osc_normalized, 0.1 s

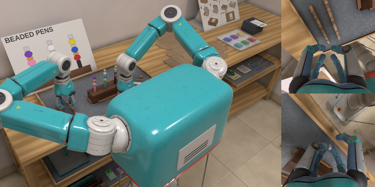R 349 -61 49, 0 0 -100, 0 100 0, 9, tips 0 -5 122, 35 0 123, 0 17 124, -19 0 123. L 406 212 129, -1 -1 -100, 28 -96 1, 24, tips 0 19 123, 19 0 123, 0 -19 123, -19 0 123. Base. Camera -418 564 930, 56 -52 -65, -65 -76 6

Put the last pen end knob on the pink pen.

[0.014, -0.001, 0.007, 0.000, 0.001, 0.108, 1.00, 0.000, 0.000, 0.000, 0.000, 0.000, 0.000, 0.000, 0.000, 0.000, 0.000, 0.000, 0.000, 0.000, 0.000, 0.000, 0.000, 0.000, 0.000, 0.62, 0.000, 0.000, 0.000, 0.000, 0.000, 0.000, 0.000, 0.000, 0.000, 0.000, 0.000, 0.000, 0.000, 0.000, 0.000]
